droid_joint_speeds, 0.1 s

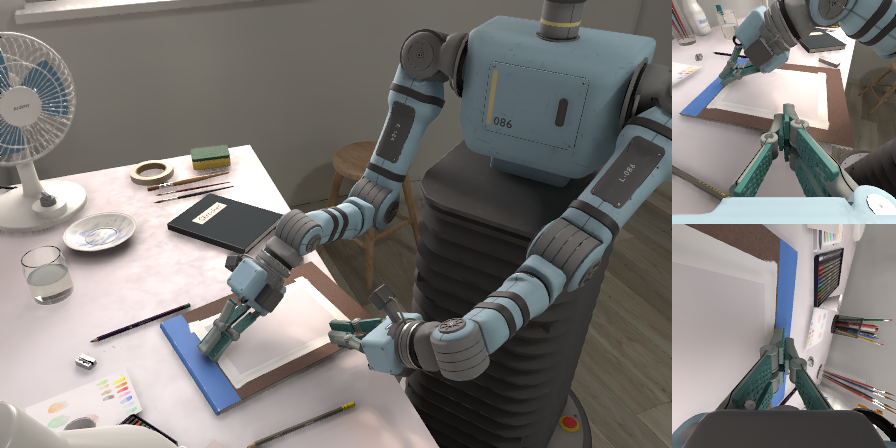R joints 19 8 92 -5 -58 -74, 576 -302 776, 79 -20 -58, 56 -14 82, 0. L joints 47 -16 42 51 -87 92, 470 -123 809, -12 -87 -47, -99 14 0, 0. Torso joints 246. Camera 1026 258 1459, -69 -48 -55, -57 82 -1

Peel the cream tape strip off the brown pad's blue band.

[-0.28, -0.12, 0.46, -0.07, -0.23, 0.01, 1.00, 0.00, 0.00, 0.01, 0.00, 0.00, 0.00, 1.00, 0.000]
